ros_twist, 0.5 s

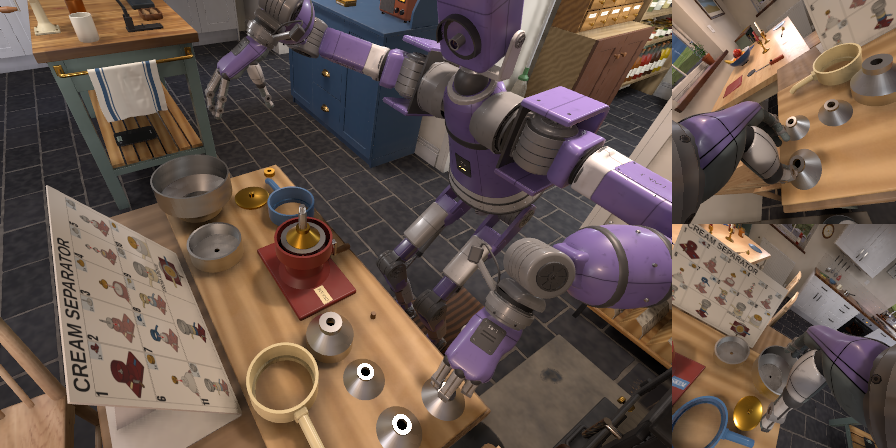R 542 -234 299, 1 0 -100, 100 -9 1, 96, tips 15 -12 123, 21 106 124, 4 106 125, -13 107 122. L 470 390 94, 0 0 -100, -97 -24 0, 40, tips 15 -20 124, 24 -75 125, 6 -75 125, -10 -40 66. Base. Camera 788 495 667, -41 -60 -69, -84 54 4

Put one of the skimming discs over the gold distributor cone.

right_twist: {linear: {x: 0.000, y: 0.000, z: 0.000}, angular: {x: 0.00, y: 0.00, z: 0.00}}
right_gripper: {position: 0.096}
right_thumb: {thumb_x: 0.000, thumb_y: 0.000, thumb_z: 0.000}
right_index: {index_x: 0.000, index_y: 0.000, index_z: 0.000}
right_middle: {middle_x: 0.000, middle_y: 0.000, middle_z: 0.000}
right_ring: {ring_x: 0.000, ring_y: 0.000, ring_z: 0.000}
left_twist: {linear: {x: -0.003, y: 0.009, z: -0.035}, angular: {x: 0.00, y: 0.00, z: 0.01}}
left_gripper: {position: 0.040}
left_thumb: {thumb_x: 0.000, thumb_y: 0.000, thumb_z: 0.000}
left_index: {index_x: 0.000, index_y: 0.000, index_z: 0.000}
left_middle: {middle_x: 0.000, middle_y: 0.000, middle_z: 0.000}
left_ring: {ring_x: 0.000, ring_y: 0.000, ring_z: 0.000}
cmd_vel: {linear: {x: 0.000, y: 0.000}, angular: {z: 0.000}}
